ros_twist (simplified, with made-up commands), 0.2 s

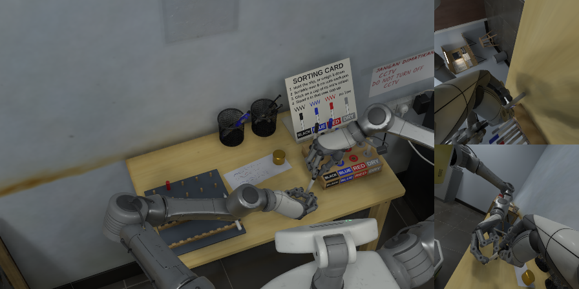R 485 -217 135, -5 35 -94, 18 92 34, 2, tips 17 41 134, 26 60 136, 6 57 134, -11 43 68. L 477 -179 52, 55 -76 -35, 83 50 24, 16, tips 16 -35 133, 25 -67 136, 6 -67 135, -11 -41 68. Base. Camera -451 394 1602, 60 -20 -77, -35 -94 -3

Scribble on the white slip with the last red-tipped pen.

right_twist: {linear: {x: 0.000, y: 0.000, z: 0.000}, angular: {x: 0.00, y: 0.00, z: 0.00}}
right_gripper: {position: 0.000}
right_thumb: {thumb_x: 0.001, thumb_y: 0.005, thumb_z: 0.001}
right_index: {index_x: -0.003, index_y: -0.009, index_z: -0.003}
right_middle: {middle_x: 0.000, middle_y: 0.000, middle_z: 0.000}
right_ring: {ring_x: 0.000, ring_y: 0.000, ring_z: -0.014}
left_twist: {linear: {x: -0.024, y: 0.035, z: 0.028}, angular: {x: 0.00, y: 0.00, z: 0.00}}
left_gripper: {position: 0.017}
left_thumb: {thumb_x: 0.000, thumb_y: 0.000, thumb_z: 0.000}
left_index: {index_x: 0.000, index_y: 0.000, index_z: 0.000}
left_middle: {middle_x: 0.000, middle_y: 0.000, middle_z: 0.000}
left_ring: {ring_x: 0.000, ring_y: -0.004, ring_z: 0.008}
cmd_vel: {linear: {x: 0.000, y: 0.000}, angular: {z: 0.00}}
